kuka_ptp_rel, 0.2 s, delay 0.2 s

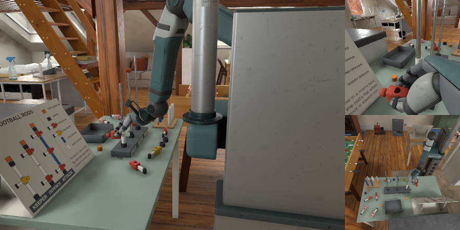R joints -63 53 115 -45 60, 294 549 140, -24 68 -69, 94 34 1, 17, tips 15 30 124, 22 62 125, 4 63 125. Torso joints 696. Base. Camera -611 123 504, 94 20 -28, 21 -98 0

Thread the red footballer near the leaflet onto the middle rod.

PTP_REL {A1 2.98, A2 -5.70, A3 2.11, A4 3.53, A5 0.01}
GRIP(2.7)
